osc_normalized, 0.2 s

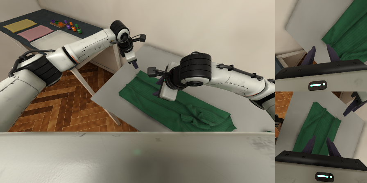R 397 -99 962, 40 13 -91, 88 -31 35, 50. L 625 17 930, 36 -21 -91, -91 -29 -29, 51. Base. Head 0 58. Camera 139 0 1350, 53 0 -85, 0 -100 0

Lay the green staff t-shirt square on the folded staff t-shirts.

[-0.004, -0.021, 0.000, -0.002, 0.000, -0.014, 0.22, 0.000, -0.076, 0.001, 0.000, 0.001, -0.038, 0.21, 0.000, 0.000, 0.023, 0.000, 0.000]
